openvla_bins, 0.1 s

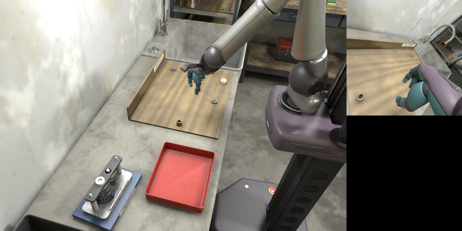R 85 -115 1124, -2 74 68, -36 -64 68, 24, tips 15 20 124, 15 73 125, 6 44 74, -10 40 66, -21 39 59. Base. Camera 1697, 1 -73 -68

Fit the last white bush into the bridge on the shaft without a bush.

139 120 141 128 136 135 64 128 128 128 128 128 128 128 128 128 128 128 128 128 128 128 128 128 128
